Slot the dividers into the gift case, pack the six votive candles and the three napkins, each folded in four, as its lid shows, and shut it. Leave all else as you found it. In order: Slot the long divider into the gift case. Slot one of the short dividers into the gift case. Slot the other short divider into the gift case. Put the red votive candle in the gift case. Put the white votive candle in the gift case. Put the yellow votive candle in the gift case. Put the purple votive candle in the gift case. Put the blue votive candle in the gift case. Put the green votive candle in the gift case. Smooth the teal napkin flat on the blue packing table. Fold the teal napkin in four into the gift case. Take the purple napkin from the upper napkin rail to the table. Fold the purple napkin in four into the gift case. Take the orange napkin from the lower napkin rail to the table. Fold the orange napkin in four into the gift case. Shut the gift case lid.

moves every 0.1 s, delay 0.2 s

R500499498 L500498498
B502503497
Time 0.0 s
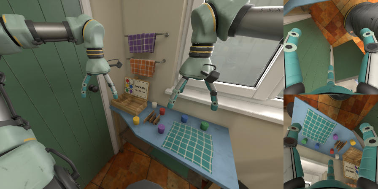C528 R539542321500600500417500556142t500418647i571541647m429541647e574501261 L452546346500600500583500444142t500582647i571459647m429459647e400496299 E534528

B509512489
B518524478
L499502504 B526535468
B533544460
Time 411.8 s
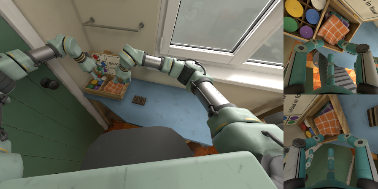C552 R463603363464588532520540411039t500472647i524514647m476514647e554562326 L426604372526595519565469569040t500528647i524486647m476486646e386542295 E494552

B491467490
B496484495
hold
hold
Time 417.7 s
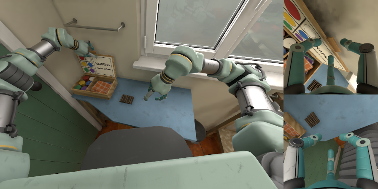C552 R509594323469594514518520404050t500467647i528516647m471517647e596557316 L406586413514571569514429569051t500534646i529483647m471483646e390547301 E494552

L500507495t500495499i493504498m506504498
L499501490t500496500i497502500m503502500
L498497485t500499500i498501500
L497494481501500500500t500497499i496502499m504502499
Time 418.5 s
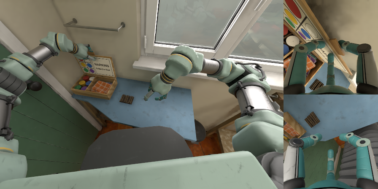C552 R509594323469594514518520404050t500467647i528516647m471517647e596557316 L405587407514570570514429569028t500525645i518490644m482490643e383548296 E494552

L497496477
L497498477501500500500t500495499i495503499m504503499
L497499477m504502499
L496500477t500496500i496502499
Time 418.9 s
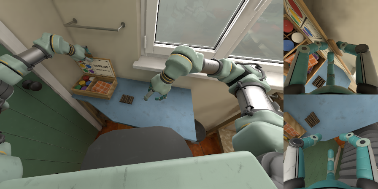C552 R509594323469594514518520404050t500467647i528516647m471517647e596557316 L404587401514570570514429569021t500522644i514492643m485491643e378548292 E494552

L497500478t500496500i497502499m503502500
L497501478i497502499
L497502478501500499500t500496499i497502499m503502500
L497503478t500496499i497502499m503502499
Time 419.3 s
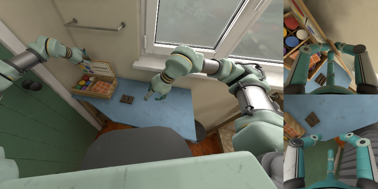C552 R509594323469594514518520404050t500467647i528516647m471517647e596557316 L402587394513569571514428568012t500518644i510494642m489493642e372548285 E494552

L497503478t500496499i498502500m503502499
L497504478
L497504479t500498500i501501501m500501501
L497504482t500500501i502500502m498500502
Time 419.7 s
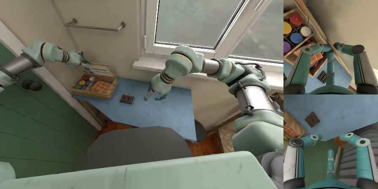C552 R509594323469594514518520404050t500467647i528516647m471517647e596557316 L401588388514569571513427568008t500516644i508494642m491494642e369549280 E494552

L498502485i503499502m497499502
L499501490i503499502m497499502
R501499499 Lt500502501i505498502m495498502
L501500498501500500500t500505501i507496502m493496502
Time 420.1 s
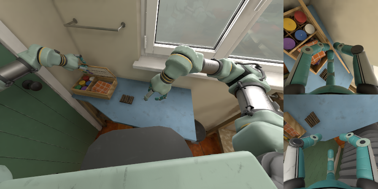C552 R509594323469594514518520404050t500467647i528516647m471517647e596557316 L400590383514569571513427567010t500516645i510494644m490494644e365550276 E494552

Lt500504501i507497502
Li504498501
hold
L501499498i499500500
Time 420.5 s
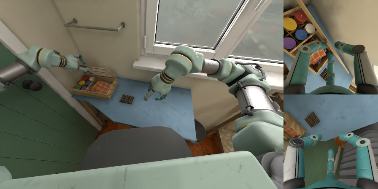C552 R510594323469594514518520404050t500467647i528516647m471517647e596557316 L400590383514568572513427567024t500520646i517490647m482490646e365550275 E494552

L500500495t500497499i495503498m505503498
L499502491t500494498i492505497m508505497
L498505486t500492497i491506495m510506496
L498508482t500496499i495503498m505503498
L497510479501500500500t500503502i505497503m495497503
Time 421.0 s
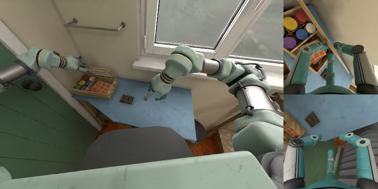C552 R510594323469594514518520404050t500467647i528516647m471517647e596557316 L400591381514568572513427567010t500515645i510494644m489494644e364551273 E494552

L497511478t500504502i506497503m495497503
L497513478t500499500i500501500m501501500
L497514480t500501501i502499501m498499501
L498516481i502499501
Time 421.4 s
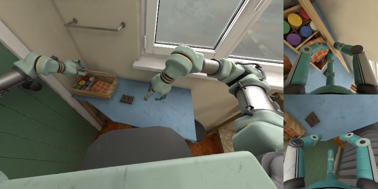C552 R510594323469594514518520404050t500467647i528516647m471517647e596557316 L399595375514567572513426566015t500517646i513492645m487492646e361553267 E494552

L498517482501500500500
L498517483e495504488
L498518484
L499519485
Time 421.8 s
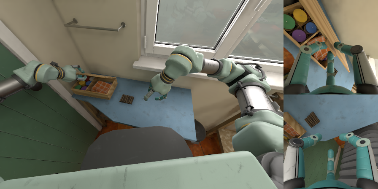C552 R510594323469594514518520404050t500467647i528516647m471517647e596557316 L397601369514567573513426566018t500517647i515491646m485491646e359555263 E494552

L499520486501500500500t500501500i501500500m499500500
L499521486
L499521487t500501500i501499500
L499522488m499500500
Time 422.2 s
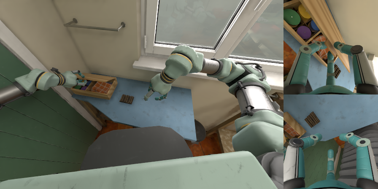C552 R510594323469594514518520404050t500467647i528516647m471517647e596557316 L397607365514566573513425565020t500518647i515491646m485491647e358556259 E494552

L499522489501500500500t500501500i501499500m499499500
L499522491i501500500
L500522492t500502500i502500500m499499500
L500522493501500500500i501500500m499500500
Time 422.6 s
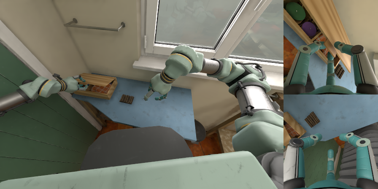C552 R510594323469594514518520404050t500467647i528516647m471517647e596557316 L396614362514566574513425565022t500519647i516490647m484490647e357559257 E494552

L500521494i501500500m499500500
L500520495i501500500m499500500
L500517495t500501500m499500500
L501516496i501500500m499500500
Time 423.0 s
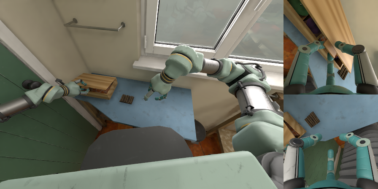C552 R510594323469594514518520404050t500467647i528516647m471517647e596557316 L396621360514565574513424564025t500520647i517490647m483489647e357563255 E494552

L501513497501500500500i501500500m499500500
L501512498
L501510498t500501500i501500500m499500500
L501509498
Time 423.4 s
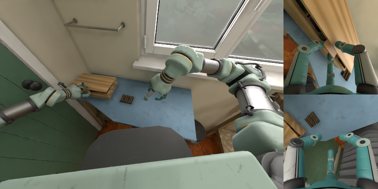C552 R510594323469594514518520404050t500467647i528516647m471517647e596557316 L396626360514565575513424564026t500521647i518489647m482489647e358565255 E494552

L501508499
L501507499
L501506499i501500500m499500500
L501504499
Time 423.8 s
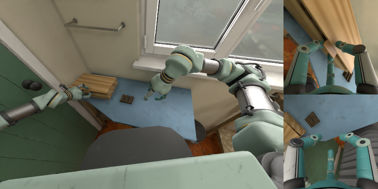C552 R510594323469594514518520404050t500467647i528516647m471517647e596557316 L395630359514565575513424564028t500522647i519489647m481489647e358567255 E494552

L501503499
L501502499
L501502499
hold
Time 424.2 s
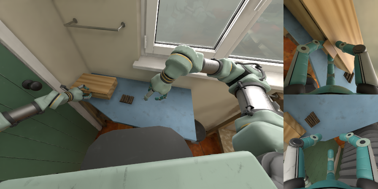C552 R510594323469594514518520404050t500467647i528516647m471517647e596557316 L395631359514565575513424563029t500522647i520488647m480489647e359568255 E494552

hold
hold
Lt500503500i502499500m498499500
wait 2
Lm499499500
Lt500503500i503498500m497498500
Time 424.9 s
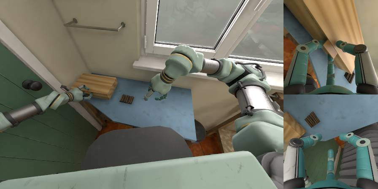C552 R510594323469594514518520404050t500467647i528516647m471517647e596557316 L395632359514565575513424563034t500525647i522488647m478488647e359569255 E494552

L501498498
L501498497t500503500
L501498496t500503500i503498500m497498500
L500498495t500503500
L500498493i502499500m497498500
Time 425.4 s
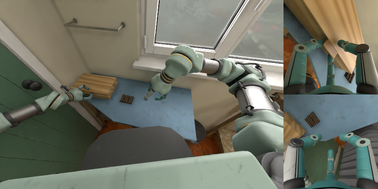C552 R510594323469594514518520404050t500467647i528516647m471517647e596557316 L395632359514565575513424563041t500529647i525486647m475486647e358568255 E494552

L499498490t500502500i502499500
L499497485
L498496480500501500500
L500492475498502501500e493487486
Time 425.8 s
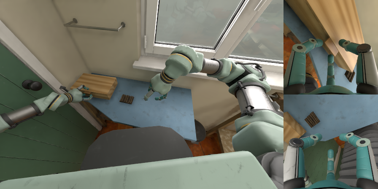C552 R510594323469594514518520404050t500467647i528516647m471517647e596557316 L395632357514565575513424563047t500531647i527484647m473484647e358568253 E494552

L503487472496504503500
L508480470493506506500
L514474470490508508500
L520468470487510510500
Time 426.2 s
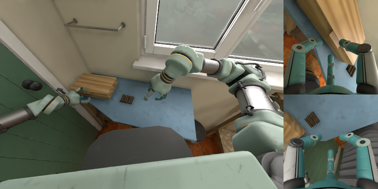C552 R510594323469594514518520404050t500467647i528516647m471517647e596557316 L395630350515567573515425565047t500532647i527484647m473484647e356565249 E494552

L525464470485512511500
L531462470485513512500
L536460471485514512500
L541459473486515512500
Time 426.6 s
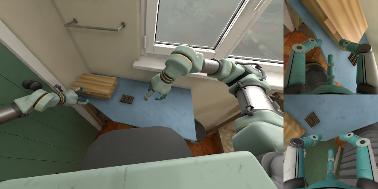C552 R510594323469594514518520404050t500467647i528516647m471517647e596557316 L402619340514578561532438572047t500532647i528484647m473484647e354556248 E494552

L545458475487516512500
L548458476488516512500e512477541
L549459477488516511500
L545462479490514510500
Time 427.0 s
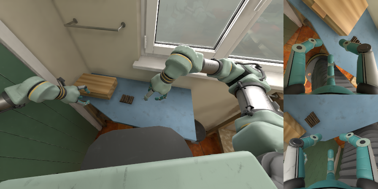C552 R510594323469594514518520404050t500467647i528516647m471517647e596557316 L414608331513587547550454573047t500532647i528484647m473484647e356551256 E494552

L540467481491513509500
L531474485493510507500
L522481489495507505500
L513488493497504503500
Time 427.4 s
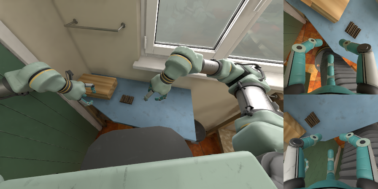C552 R509595323469594514518520404050t500467647i528516647m471517647e596558316 L426599326510592537563465569047t500532647i528484647m473484647e360545265 E494552

hold
hold
hold
hold
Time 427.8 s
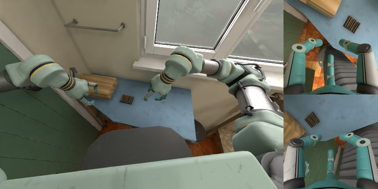C552 R509595323469594514518520404050t500467647i528516647m471517647e596558316 L430595324508594534568470567047t500532647i528484647m473484647e363542271 E494552

hold
hold
L501499500
hold
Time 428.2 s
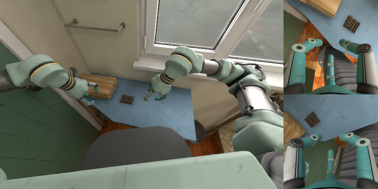C552 R509595323469594514518520404050t500467647i528516647m471517647e596558316 L430595324508594533568470567047t500532647i528484647m473484647e363541272 E494552

hold
hold
hold
hold
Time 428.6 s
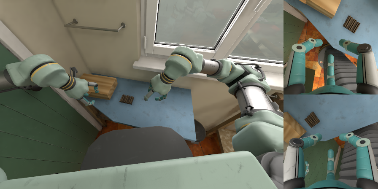C552 R510595323469594514518520404050t500467647i528516647m471517647e596558316 L430595324508594533568470567047t500532647i528484647m473484647e363542272 E494552

done
